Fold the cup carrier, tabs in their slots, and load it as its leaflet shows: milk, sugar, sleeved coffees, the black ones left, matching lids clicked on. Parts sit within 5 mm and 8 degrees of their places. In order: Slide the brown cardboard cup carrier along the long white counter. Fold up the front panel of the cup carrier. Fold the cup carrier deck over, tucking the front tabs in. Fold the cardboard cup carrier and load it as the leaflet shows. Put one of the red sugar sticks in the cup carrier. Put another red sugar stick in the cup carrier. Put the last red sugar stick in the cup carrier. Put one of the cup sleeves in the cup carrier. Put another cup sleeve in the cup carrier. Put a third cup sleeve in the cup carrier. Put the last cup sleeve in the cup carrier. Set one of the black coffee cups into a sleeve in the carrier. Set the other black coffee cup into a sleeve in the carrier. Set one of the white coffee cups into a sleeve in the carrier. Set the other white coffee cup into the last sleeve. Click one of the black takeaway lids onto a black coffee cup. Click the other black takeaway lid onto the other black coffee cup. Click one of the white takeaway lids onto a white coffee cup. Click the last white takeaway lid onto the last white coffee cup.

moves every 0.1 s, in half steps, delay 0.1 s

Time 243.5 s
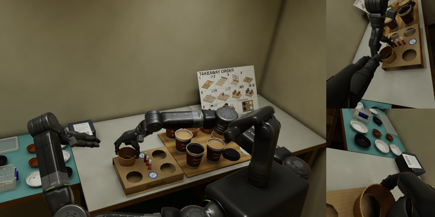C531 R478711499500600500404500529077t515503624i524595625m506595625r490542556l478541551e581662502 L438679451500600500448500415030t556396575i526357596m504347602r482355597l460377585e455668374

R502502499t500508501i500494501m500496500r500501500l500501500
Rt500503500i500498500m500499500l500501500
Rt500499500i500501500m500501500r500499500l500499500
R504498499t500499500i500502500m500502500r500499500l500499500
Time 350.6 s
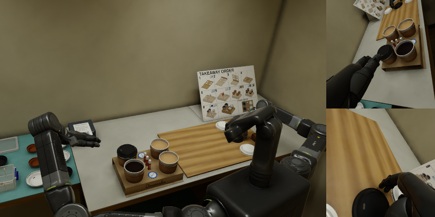C531 R620725569500600500406500535086t515497625i523597625m506597626r490540566l479539559e686673499 L438679451500600500447500415030t556396575i526357596m504347602r482355597l460377585e455668374

R499502498
hold
Rt500504500i500495500m500495500
Rt500509500i500489500m500490500
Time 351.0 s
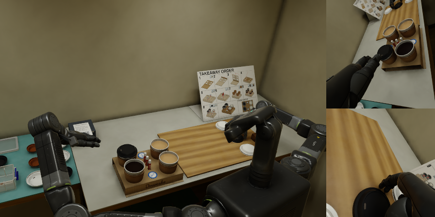C531 R619726569500600500406500535085t515497625i523597625m506597626r490540566l479539559e686674499 L438679451500600500448500415030t556396575i526357596m504347602r482355597l460377585e455668374

Rt500510500i500488500m500489500
Rt500509500i500489500m500488500
Rt500501500i500494500m500496500
Ri500502500m500499499r500500499l500500499
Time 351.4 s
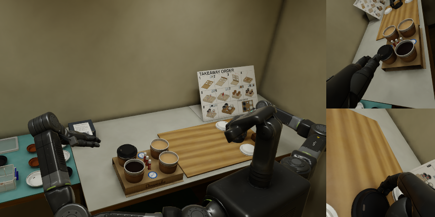C531 R619726569500600500406500535066t515504625i523583625m506588626r490540566l479539559e686674499 L438679451500600500448500415030t556396575i526357596m504347602r482355597l460377585e455668374

Rr500500498l500500498
Rt500503500i501500500m500499500r500500497
R501496497t500503500i500498500m500498500l500501498
R501492497
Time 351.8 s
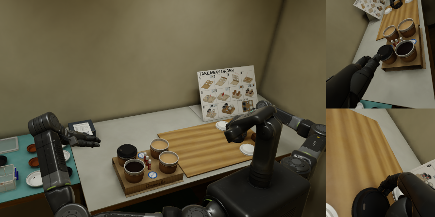C531 R619726569500600500406500535065t515505625i524585626m506586625r490540563l479539557e686674499 L438679451500600500448500415030t556396575i526357596m504347602r482355597l460377585e455668374

R502488499r500501499
R502482499l500500499
R499472498
R499460498
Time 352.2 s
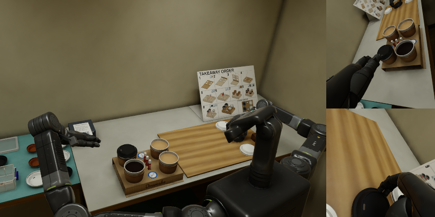C531 R620724570500600500406500535064t515506625i524585626m506586625r490541562l478540556e686673499 L438679451500600500448500415030t556396575i526357596m504347602r482355597l460377585e455668374

R501464497
R501480497
hold
hold
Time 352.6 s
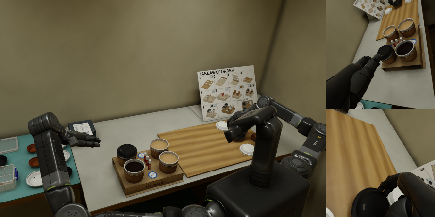C531 R620718569500600500406500535064t515506625i524585626m506586625r490541562l478540556e686672499 L438679451500600500448500415030t556396575i526357596m504347602r482355597l460377585e455668374

hold
R493482492
R481468483
R459460468502498499500e499484503
R439464456
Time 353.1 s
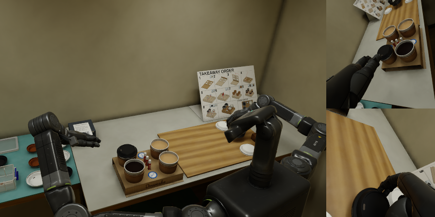C531 R618716568500600500406500535064t515506625i524585626m506586625r490541562l478540556e686672499 L438679451500600500447500415030t556396575i526357596m504347602r482355597l460377585e455668374

R420466444500496500500
R414472438498494501500
R408474433500494500500
R408476433500494500500
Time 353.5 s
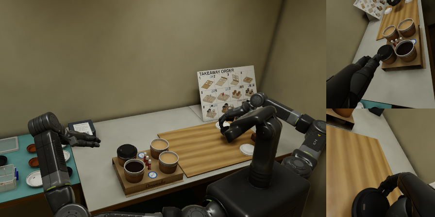C531 R603709558500600500405500533064t515506625i524585626m506586625r490541562l478540556e684670501 L438679451500600500448500415030t556396575i526357596m504347602r482355597l460377585e455668374

R405478432500494500500
R408480433500494500500e461482527
R407478431
R407478431499496503500
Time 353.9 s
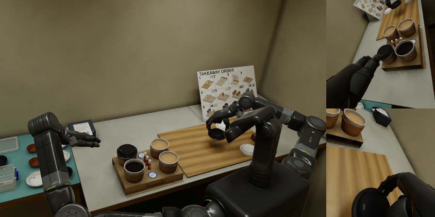C531 R584705545500600500404500529064t515506625i524585626m506586625r490541562l478540556e677668506 L438679451500600500448500415030t556396575i526357596m504347602r482355597l460377585e455668374

R407480431499494503500
R406480434500494500500
R409478435500494500500e422472530
R408478433500494500500
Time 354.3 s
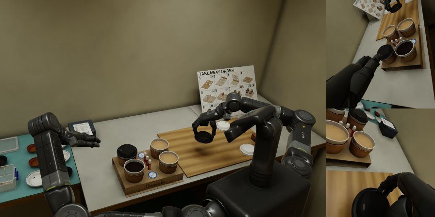C531 R565701531500600500403500526064t515506625i524585626m506586625r490541562l478540556e664664513 L438679451500600500448500415030t556396575i526357596m504347602r482355597l460377585e456668374

R410478433501494502500
R408478433501494502500
R410480435
R408480433500496500500e398470507
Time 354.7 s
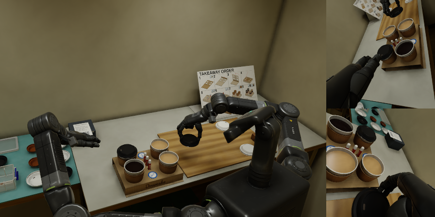C531 R545697518500600500402500522064t515506625i524585626m506586625r490541562l478540556e647659518 L438679451500600500447500415030t556396575i526357596m504347602r482355597l460377585e455668374

R408478433501494502500e400468500
R408478433501494502500
R410480435501494502500
R410478435
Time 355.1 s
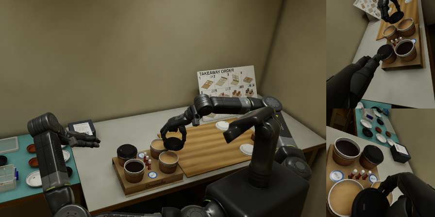C531 R526694504500600500402500518064t515506625i524585626m506586625r490541562l478540556e627654518 L438679451500600500447500415030t556396575i526357596m504347602r482355597l460377585e455669374

R410478435501496502500e401478474
R410480433498494501500e396480465
R410482433500494500500e398482458
R410490435501494502500e401492455
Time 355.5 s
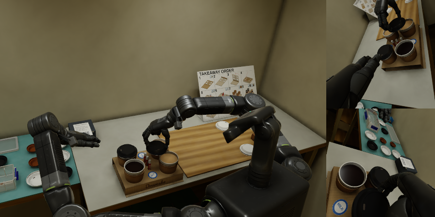C531 R507689491500600500401500515064t515506625i524585626m506586625r490541562l478540556e606649513 L438679451500600500448500415030t556396575i526357596m504347602r482355597l460377585e455668374

R419502442501496502500e414502457
R434514452501496502500e426510461
R457524469e450514473
R479530482e474512486
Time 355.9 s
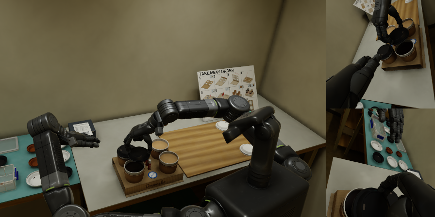C531 R490690479501600500401501511064t515506625i524585626m506586625r490541562l478540556e588649504 L438679451500600500448500415030t556396575i526357596m504347602r482355597l460377585e455668374

R494520494e487508494
R501506497
hold
hold
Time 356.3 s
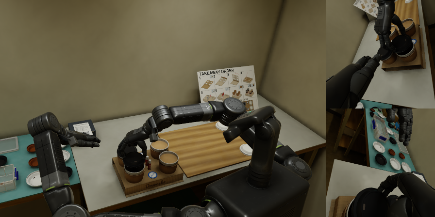C531 R486694477500600501401500511064t515506625i524585626m506586625r490541562l478540556e585650502 L438679451500600500447500415030t556396575i526357596m504347602r482355597l460377585e455668374

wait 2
Rt499502500
R504496501
hold
R504496501i501499500
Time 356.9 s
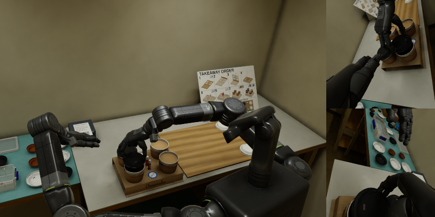C531 R487694477500600501401500511064t514506625i524585626m506586625r490541562l478540556e585651503 L438679451500600500448500415030t556396575i526357596m504347602r482355597l460377585e455668374

Rt501502500
Rm500498500
R504498499i500499500
R504504499t500503500
R506516498
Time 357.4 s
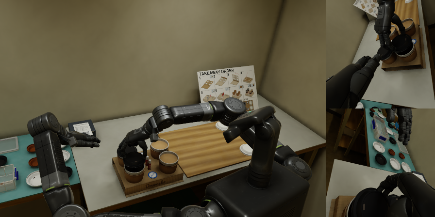C531 R487694477500600501401500511064t515506625i524584626m506585625r490541562l478540556e585650503 L438679451500600500448500415030t556396575i526357596m504347602r482355597l460377585e455668374

R506526498
R506528498i499498500
R504524499
R504516499
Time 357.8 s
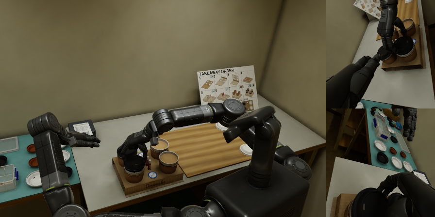C531 R487699476500600501401500511064t515506625i524584626m506585625r490541562l478540556e585653504 L438679451500600500448500415030t556396575i526357596m504347602r482355597l460377585e455668374

R502512499
R502512499
R504516499
R504518499
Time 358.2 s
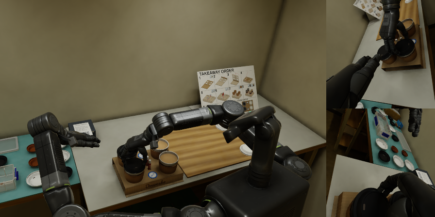C531 R487702476500600501401500511064t515506625i524584626m506585625r490541562l478540556e585655504 L438679451500600500447500415030t556396575i526357596m504347602r482355597l460377585e455668374

R504526499
R504534499
R504536501
R504536501
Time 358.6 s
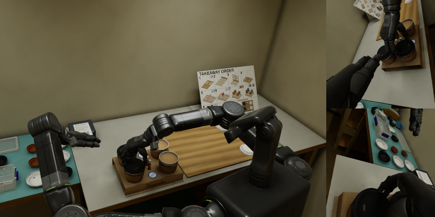C531 R487703476499600501401498511064t514505624i523583625m506584625r490541562l478540556e585656504 L439679450500600500447500415030t556396575i526357596m504347602r482355597l460377585e455668374

hold
hold
R504518501t501502500
R506498500t500501500
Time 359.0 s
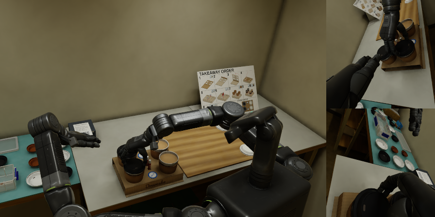C531 R487703476499600500401499511064t514505624i523583625m506584625r490541562l478540556e585656504 L439679450500600500447500415030t556396575i526357596m504347602r482355597l460377585e455668374

R510480503t500499500i500501500m500501500e506482500
R519464506t500498500i500502500m500502500
R544454516t500496500i500503500m500503500
R569458526t500493500i500510500m500509500r500500502l500500501
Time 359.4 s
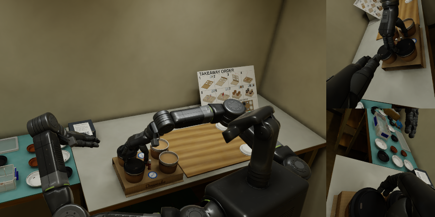C531 R489699477500600500401500511067t514504624i523585625m506586625r490541562l478540556e586653504 L438679451500600500447500415030t556396575i526357596m504347602r482355597l460377585e455668374

R589472540500502500500t501491500i500512500m500511500l500499502
R600486547t501495500l501499503e593494541
R604498547497504499500r500500502e598500537
R606506547t500501500e603508533
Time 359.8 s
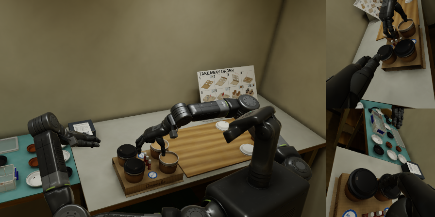C531 R507694486499600501401499512087t515495624i523597625m506597625r490541564l479539558e602651512 L438679451500600500447500415030t556396575i526357596m504347602r482355597l460377585e455668374

R606508547499502498500l500500501e608512527
R607510549500502500500r500499501e607516519
R604508547500502500500
R606508547499502498500
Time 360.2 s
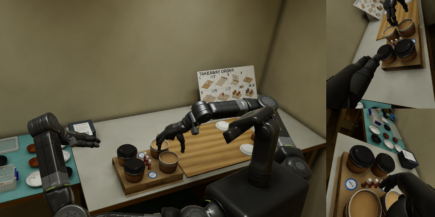C531 R528696495499600500401499514086t515496624i523597625m506597625r490541566l479539559e624653518 L438679451500600500448500415030t556396575i526357596m504347602r482355597l460377585e455669374

R606508547499504498500
R607508549e612522487
R607508549e613520478
R607508549499502498500e604522471
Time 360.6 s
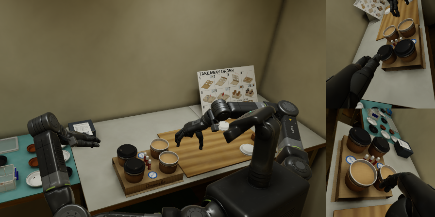C531 R549698505499600500401499516086t515496624i523597625m506597625r490540566l479539559e648658517 L438679451500600500448500415030t556396575i526357596m504347602r482355597l460377585e455668374

R604508547e604524464
R604508547500504500500
R606510547
R607508549
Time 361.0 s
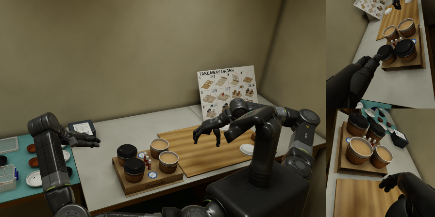C531 R570700515499600500402499518086t515496624i523597625m506597625r490540566l479539559e670663510 L438679451500600500448500415030t556396575i526357596m504347602r482355597l460377585e455668374

R607508549499502498500
R604508547499504498500
R604508547
R604508545500502500500
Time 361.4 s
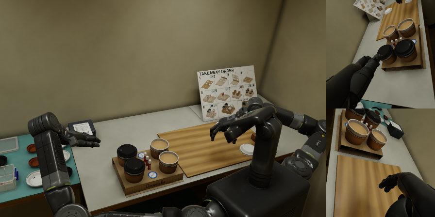C531 R592702525499600500402500520086t515496624i523597625m506597625r490540566l479539559e686668499 L438679451500600500448500415030t556396575i526357596m504347602r482355597l460377585e455668374

R604508545500502500500
R604510547
R602514548501504497500
R602520546
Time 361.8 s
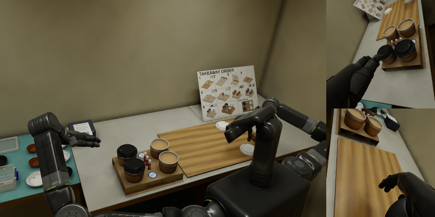C531 R613704535499600500402499521086t515496624i523597625m506597625r490540566l479539559e697671488 L438679451500600500448500415030t556396575i526357596m504347602r482355597l460377585e455668374

R588528538
R574536533500502500500
R545540520
R525536510
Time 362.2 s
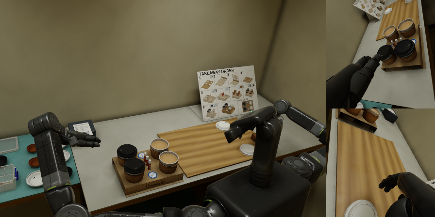C531 R630711543499600500403499523086t515496624i523597625m506597625r490540566l479539559e701672481 L439679451500600500448500415030t556396575i526357596m504347602r482355597l460377585e455668374

R508522504
hold
R499500498
hold
hold
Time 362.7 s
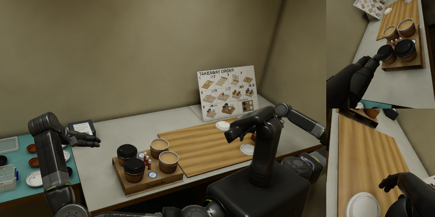C531 R632715544500600500403500523086t515496624i523597625m506597625r490540566l479539559e702672479 L438679451500600500448500415030t556396575i526357596m504347602r482355597l460377585e455668374

hold
hold
R497498499
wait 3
R499518498
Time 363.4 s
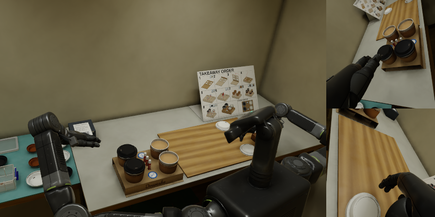C531 R631715544500600500403500523086t515496624i523597625m506597625r490540566l479539559e702672480 L438679451500600500448500415030t556396575i526357596m504347602r482355597l460377585e455668374

R497538497
R499546496
R499538498
R500528500
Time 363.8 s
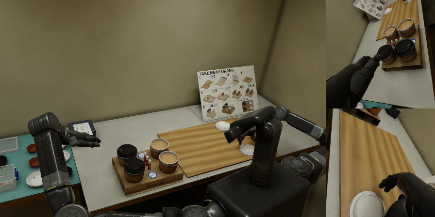C531 R631721543500600500403500523086t515496624i523597625m506597625r490540566l479539559e702672480 L438679451500600500448500415030t556396575i526357596m504347602r482355597l460377585e455668374

R500516500
R499508498
Re501506502
hold
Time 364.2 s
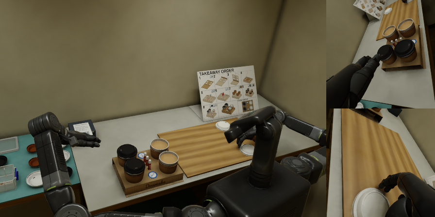C531 R631726543500600500403500523086t515496624i523597625m506597625r490540566l479539559e702672480 L438679451500600500448500415030t556396575i526357596m504347602r482355597l460377585e455668374

Rt500503500i500497500m500497500
Rt500509500i500492500m500491500
Rt500512500i500488500m500487500
Rt500512500i500489500m500488500
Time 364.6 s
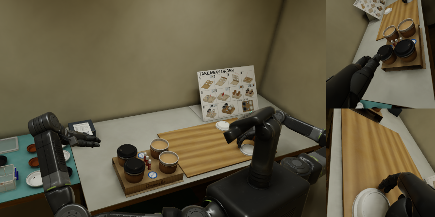C531 R631726543500600500403500523079t515500624i523594625m506594625r490540566l479539559e702673480 L438679451500600500447500415030t556396575i526357596m504347602r482355597l460377585e455669375

Rt500512500i500488500m500488500
Rt500503500i500501500m501500500
Ri500502500m500502500r500500498l500501498
Rr500500497
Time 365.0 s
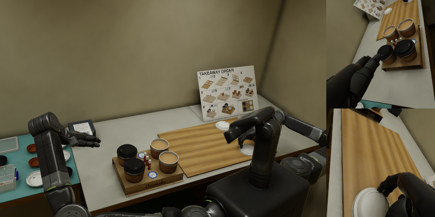C531 R631726543500600500403500523063t515506624i524585626m506584625r490540566l479539559e702673480 L438679451500600500448500415030t556396575i526357596m504347602r482355597l460377585e455669375

R502498499t500504500i500498500m500498500l500500498
R502496499r499501498l500500498
R500492500
R499486498r500501499
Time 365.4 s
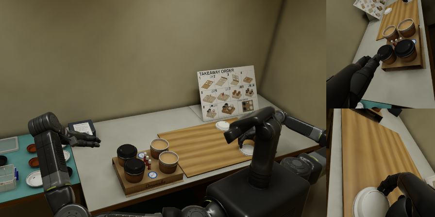C531 R631726543500600500403500523064t515507624i524587625m506586625r490540563l478539557e702673480 L438679451500600500448500415030t556396575i526357596m504347602r482355597l460377585e455669375

R499478498r500500499
R501468497
R502462499
R500472500
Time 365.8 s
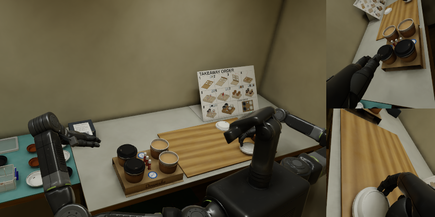C531 R631722543500600500403500523064t515507624i524587625m506586625r490541562l478540556e702672479 L438679451500600500448500415030t556396575i526357596m504347602r482355597l460377585e455669375

hold
R499498498
hold
hold
R490484497
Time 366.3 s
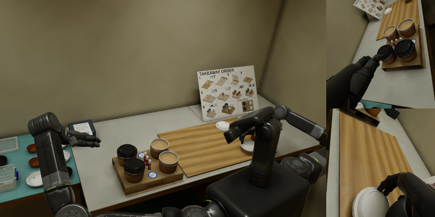C531 R631718543500600500403500523064t515507624i524587625m506586625r490541562l478540556e702672479 L438679451500600500448500415030t556396575i526357596m504347602r482355597l460377585e455669375

R479470495
R455460488
R433462484
R412466479500502500500
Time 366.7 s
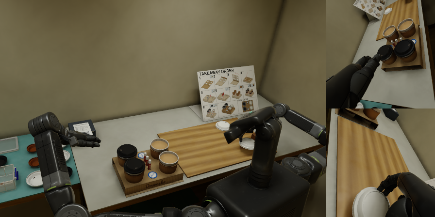C531 R627714542500600500403500523064t515507624i524587625m506586625r490541562l478540556e701672481 L439679451500600500448500415030t556396575i526357596m504347602r482355597l460377585e455669375

R402472476e466492546
R397474474e460486553
R395476474t501504500e453482558
R397478474e448484557
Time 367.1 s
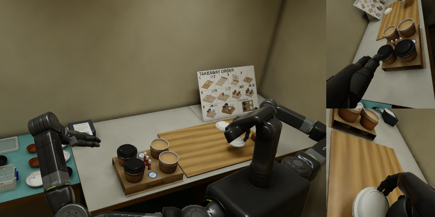C531 R607708538500600500403500524064t515507624i524587625m506586625r490541562l478540556e694671491 L438678451500600500448500415030t556396575i526357596m504347602r482355597l460377585e455668374

R395478474500502500500e440482558
R395478474e432480559
R395478474e430476553
R397478474
